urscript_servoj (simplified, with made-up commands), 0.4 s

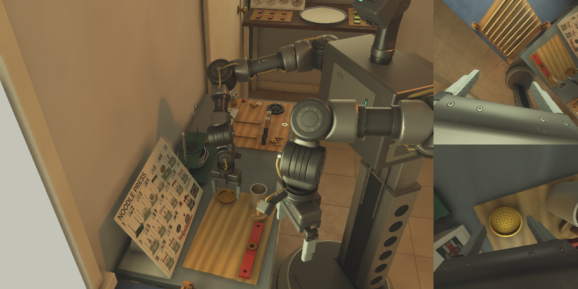R joints 79 23 -119 93 -58 -12 109, 477 -192 41, 0 0 -100, -78 63 0, 87. L joints -39 142 44 94 -78 37 134, 517 391 471, 0 0 -100, 0 -100 0, 110. Torso joints 830. Base. Camera 831 888 1168, -22 -76 -61, -95 31 -4
right: servoj([1.3795, 0.3945, -2.0694, 1.6278, -1.0071, -0.2039, 1.8987])
right: rq_move(54)
left: servoj([-0.6825, 2.4775, 0.7623, 1.6458, -1.3552, 0.6436, 2.3416])
left: rq_move(0)
set_torso([0.830])
set_base([0.000, 0.000, 0.0000])

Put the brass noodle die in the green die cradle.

right: servoj([1.3514, 0.3864, -2.0742, 1.5921, -0.9864, -0.2123, 1.8740])
set_base([0.000, 0.000, 0.0001])
